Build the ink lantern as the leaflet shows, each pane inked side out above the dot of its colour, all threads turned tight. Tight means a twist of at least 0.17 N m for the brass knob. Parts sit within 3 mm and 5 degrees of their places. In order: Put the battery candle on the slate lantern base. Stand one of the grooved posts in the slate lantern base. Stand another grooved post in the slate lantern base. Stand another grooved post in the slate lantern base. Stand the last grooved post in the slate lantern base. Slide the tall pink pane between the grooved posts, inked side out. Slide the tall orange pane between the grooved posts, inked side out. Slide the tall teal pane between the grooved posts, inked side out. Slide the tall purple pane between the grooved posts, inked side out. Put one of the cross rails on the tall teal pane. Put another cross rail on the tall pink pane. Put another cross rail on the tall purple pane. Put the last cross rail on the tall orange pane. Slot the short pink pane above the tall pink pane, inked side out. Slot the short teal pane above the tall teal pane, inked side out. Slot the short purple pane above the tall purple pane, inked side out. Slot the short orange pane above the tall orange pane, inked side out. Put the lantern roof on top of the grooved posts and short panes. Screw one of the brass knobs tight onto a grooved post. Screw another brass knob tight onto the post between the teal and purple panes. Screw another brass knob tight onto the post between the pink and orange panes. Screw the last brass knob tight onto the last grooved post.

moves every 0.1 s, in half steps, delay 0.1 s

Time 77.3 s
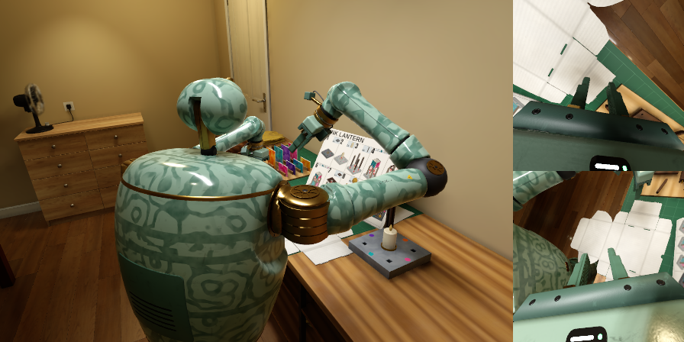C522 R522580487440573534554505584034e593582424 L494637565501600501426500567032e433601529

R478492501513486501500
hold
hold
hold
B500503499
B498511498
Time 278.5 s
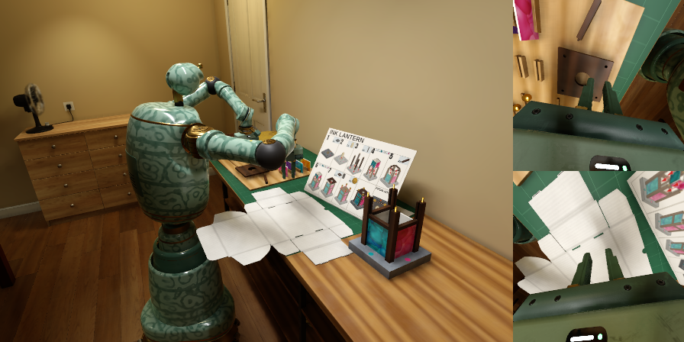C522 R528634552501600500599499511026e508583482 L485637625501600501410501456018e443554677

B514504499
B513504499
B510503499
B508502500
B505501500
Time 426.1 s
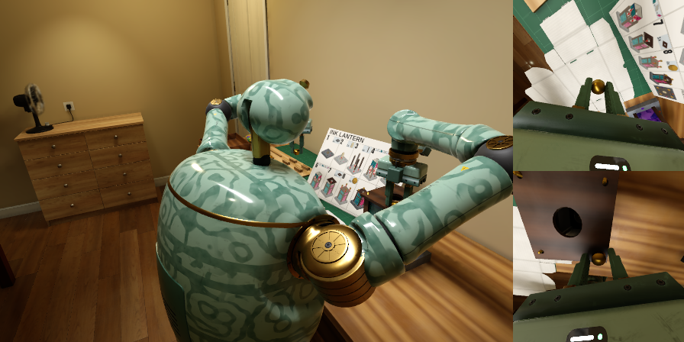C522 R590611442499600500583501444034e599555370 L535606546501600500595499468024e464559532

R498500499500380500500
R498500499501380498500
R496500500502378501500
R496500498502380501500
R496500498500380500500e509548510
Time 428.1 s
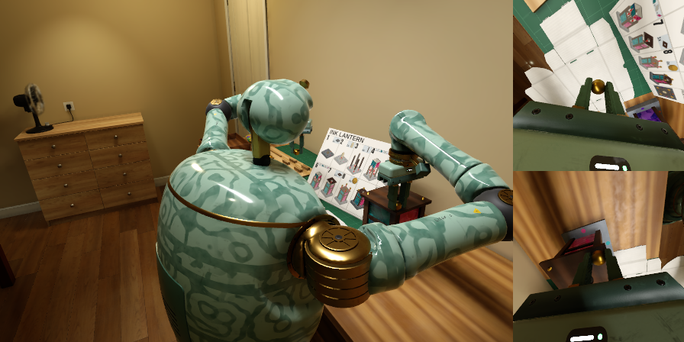C522 R590611441501600500407501462024e604578373 L535606546501600500595499468024e464559532

R498498499500508500500
R498500499500550500500
R496500498500596500500
R496498498498618499500
R498498499498620499500
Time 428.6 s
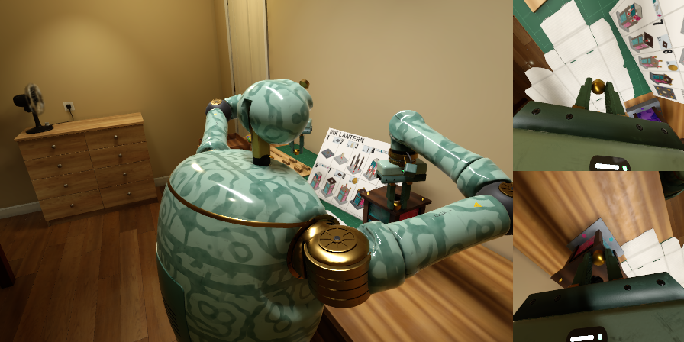C522 R589611441501600500402501519024e603571372 L535606546501600500595499468024e464559532

R498498499500622500500
R498498499500620500500
R497500501498620499500
R499500502498620499500
R499500502498622499500
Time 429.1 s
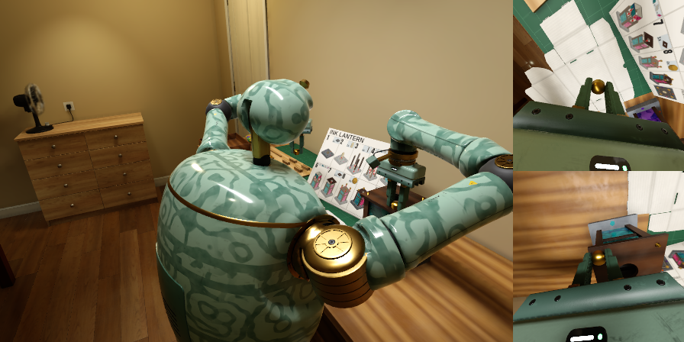C522 R589611441500600500474500597024e600559370 L535606546501600500595499468024e464559532

R500500500498622499500
R500500500498622499500
R500500500498620499500e471446507
R500500500497620501500
R502500501497622501500
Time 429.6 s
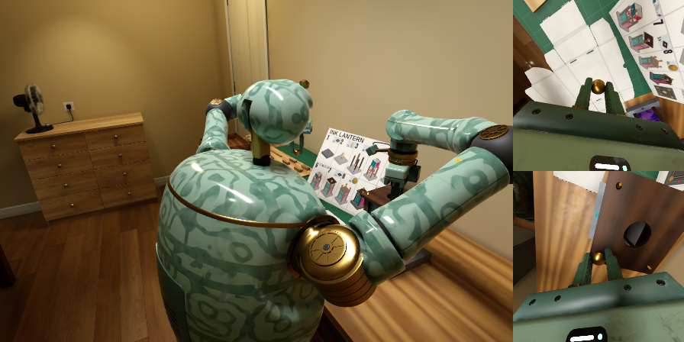C522 R589611442500600500576500565024e594546370 L535606546501600500595499468024e464559532

R502500501497620501500e477468507
R503500499498620499500e489486504
R501500498498620499500e497496501
R501500498498620499500e501500498
R501500498498620499500e500500500
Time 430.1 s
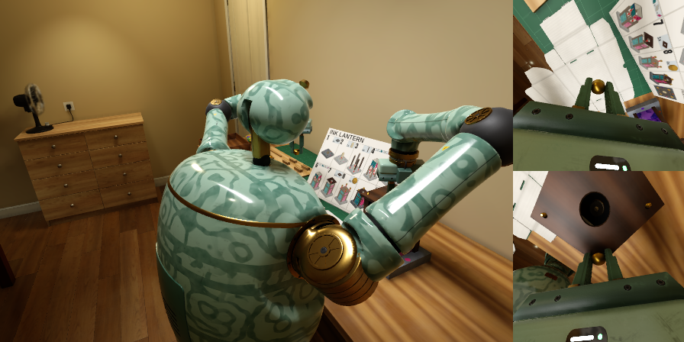C522 R589611442500600501592500461024e591541371 L535606546501600500595499468024e464559532

R501500498498622499500e501502498
R502500496498622499500e501500498
R502500496498622499500e499498497
R500500496498620499500e499498497
R499500497498612499500e500500500
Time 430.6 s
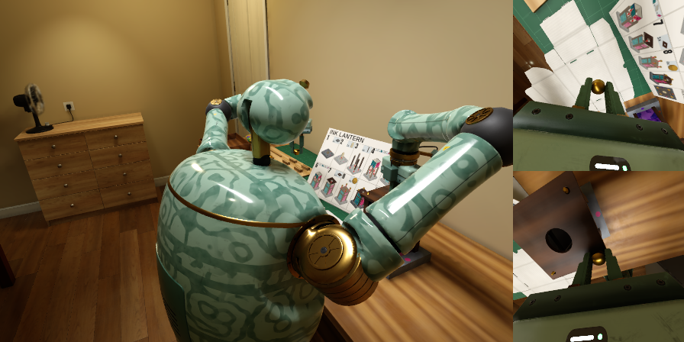C522 R590611441500600501504501400024e591541370 L535606546501600500595499468024e464559532

R499500497498572499500
hold
hold
hold
hold
R500500500500450500510
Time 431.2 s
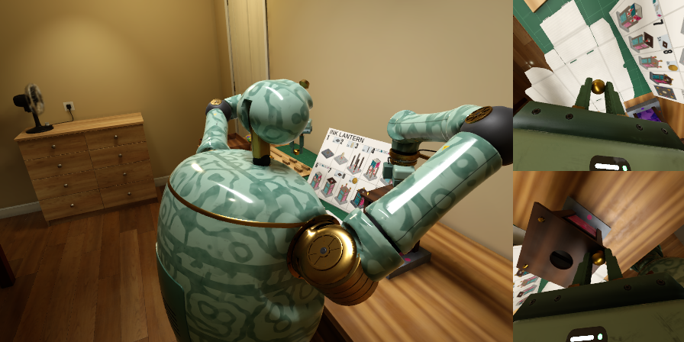C522 R590611441500600501473501404024e590540370 L535606546501600500595499468024e464559532

R500500500500402500500
R500500500500382500500
R499498502500380500500
R497498501502378501500
R497500501502378501500
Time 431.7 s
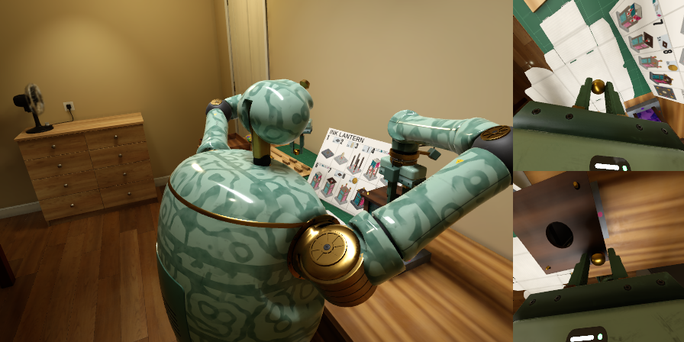C522 R590611442500600500560500420034e598552369 L535606546501600500595499468024e464559532

R498500499500380500500
R498500499500380500500
R496500500502378501500
R496500498502380501500e514552508
R498498499500380500500
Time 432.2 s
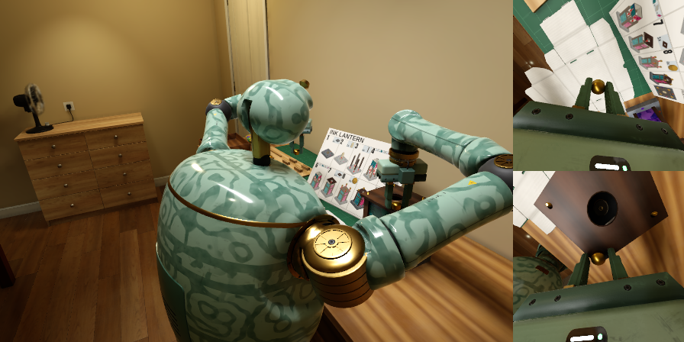C522 R589611442499600500598501519034e602565371 L535606546501600500595499468024e464559532

R498500499500378500500
R496500498500380500500
R497500497502380501500e505550513
R499498497503378499500e503542512
R499500497502378501500e501520507
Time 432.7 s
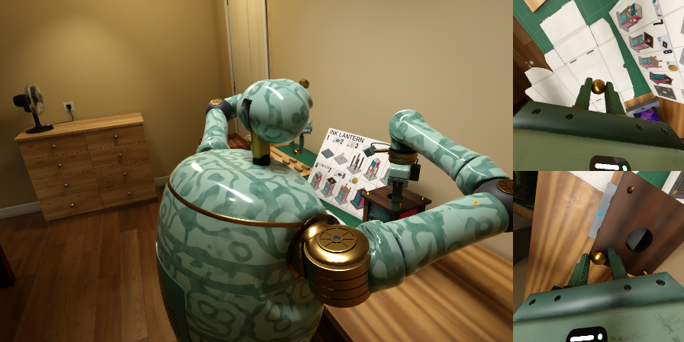C522 R589611441499600500526501597034e604577374 L535606546501600500595499468024e464559532

R499500497500380500500e500502500
R499500497500380500500e500500500
R499498497502380501500e500500500
R501498498502380501500e501496494
R501498498502378501500e501502498
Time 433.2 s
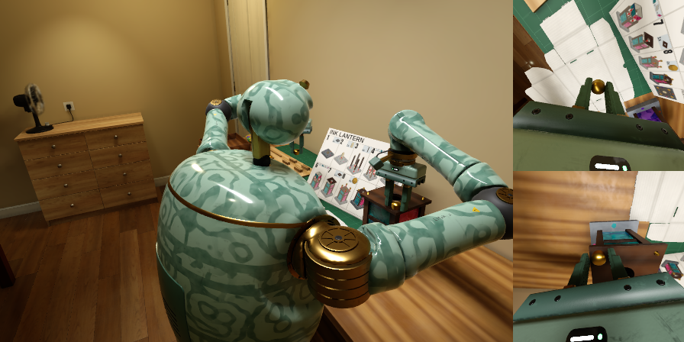C522 R589611441500600499424500565034e604578374 L535606546501600500595499468024e464559532

R501498498502378501500e501504498
R501500498502380501500e501500498
R503498499502380501500e501494494
R500500500502378501500
R500498500502386501481
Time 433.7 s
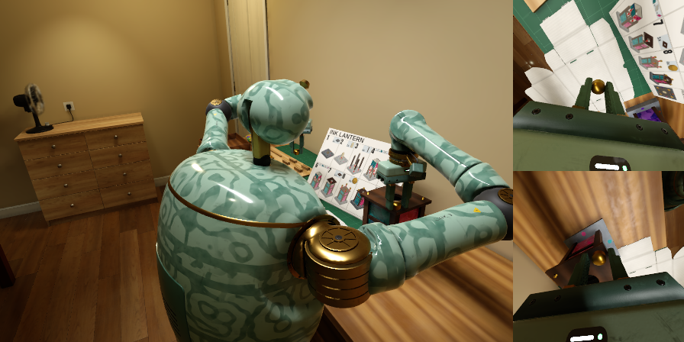C522 R590611441500600500413500450034e604579374 L535605546501600500595499468024e464559532

R500500500500428500500
hold
hold
R498500499500508500500
R498500499500550500500
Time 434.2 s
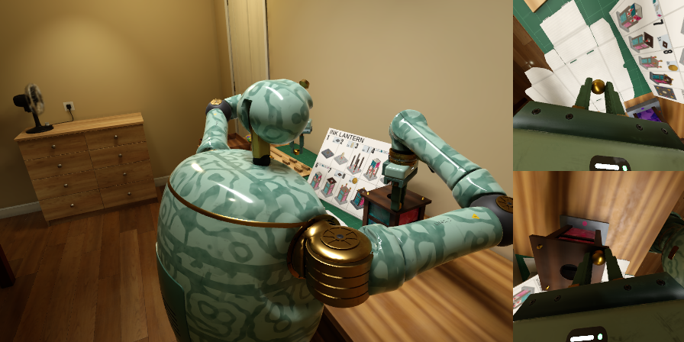C522 R590611441500600500432500427024e604582375 L535606546501600500595499468024e464559532

R499500497500596500500
R499500497498616499500
R496500498498620499500
R496500498499622497500
R498500499499620497500
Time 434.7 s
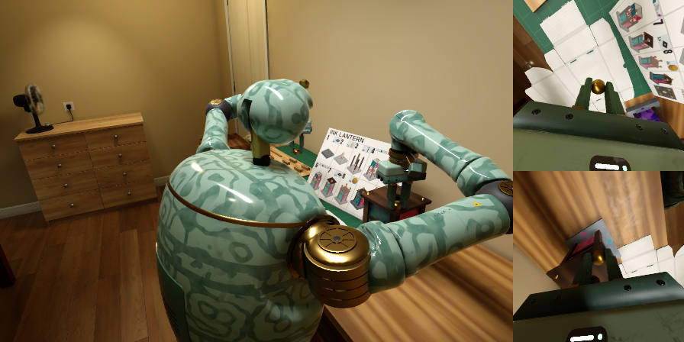C522 R589611441500600500402500519024e603570371 L535606546501600500595499468024e464559532

R500500500498620499500
R500500500498622499500
R498500499498622499500
R497500501499620497500
R499500502496620498500
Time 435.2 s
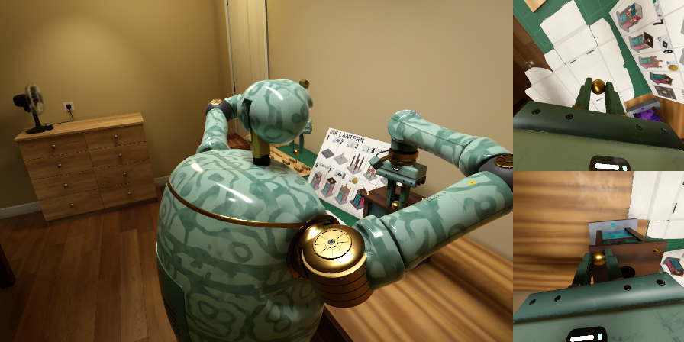C522 R589611441499600500464500593024e600557370 L535606546501600500595499468024e464559532

R500500500496620498500
R500500500498620499500
R500500500498620499500e472450505
R500500500497620501500
R502500501497622501500
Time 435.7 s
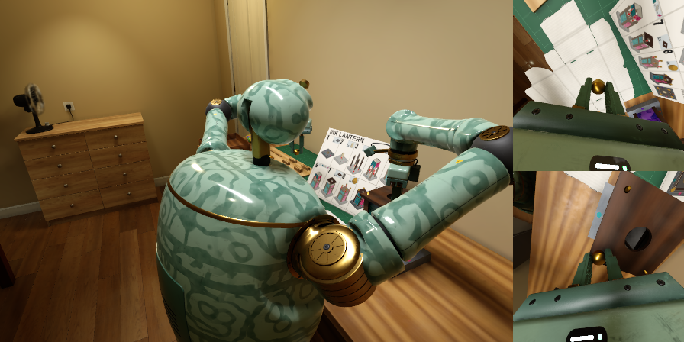C522 R589611442500600500568500574024e593545370 L535606546501600500595499468024e464559532

R503500499498622499500e485478504
R501500498498622499500e495492502
R501500498498620499500e500500500
R503500499498620499500e498498499
R503500499498622499500e501500498
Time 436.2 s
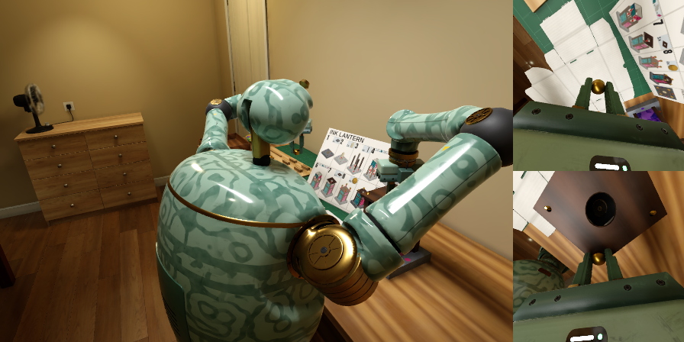C522 R589611442500600500596500471024e591541371 L535606546501600500595499468024e464559532

R498500499500480500500e500500500
hold
hold
hold
hold
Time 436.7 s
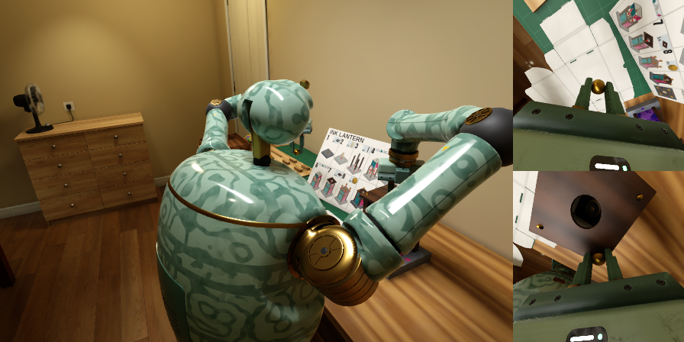C522 R589611442500600500595500468024e591541371 L535606546501600500595499468024e464559532

R500500500502528501500e501500498
R500500500502558501500e501500498
R500500500500570500500e503504497
R501500498499570502500
R501500498500572500500e499498497
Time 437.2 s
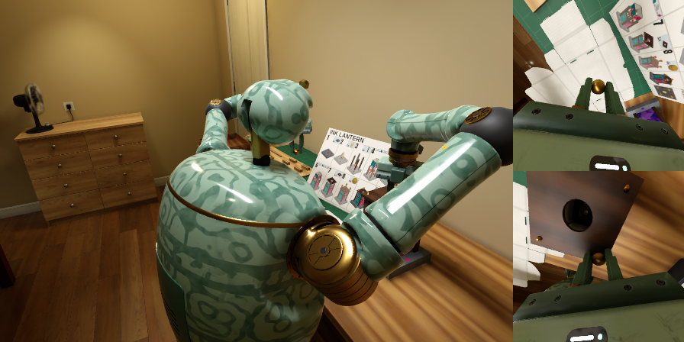C522 R589611442500600501576500435024e590541371 L535606546501600500595499468024e464559532

R501500498500568500500e503504497
R500500500500544500500
hold
hold
R498500499
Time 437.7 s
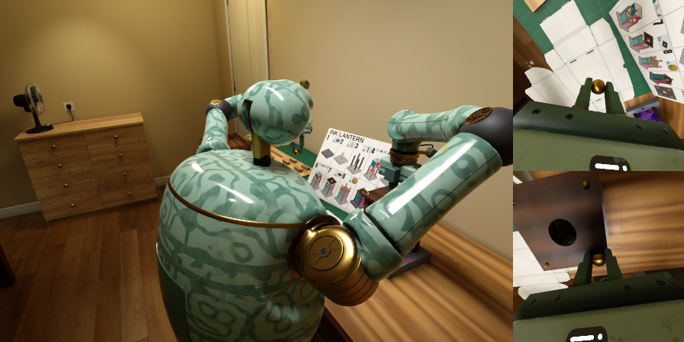C522 R590611442500600501546501411023e591541371 L535606546501600500595499468024e464559532

R498500499500502500513
hold
hold
hold
R501492498 L503498493
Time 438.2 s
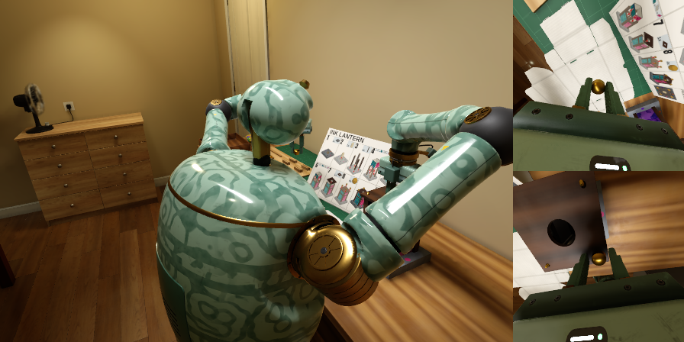C522 R590611442500600501545501411036e590541371 L535606546501600500595499468024e464559532

R500462500 L522498460
R498432499502498501500e492486492 L541496422
R501422494500488500500e498492486 L554494399
R508434488500474500497 L560492389500502500500
R514468484500450500500 L563494388
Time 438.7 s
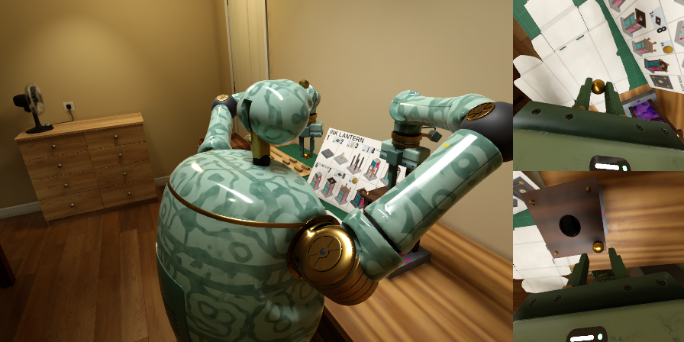C522 R590596441500600501553501415033e589538368 L546605526501600500595499468024e473553529

R517502477500430500500 L563494388
R521524472501418498500 L564494386
R521532472501414498500 L565494384
R519534471500414500500 L565494384500502500500
R519536471498414499500 L564494386
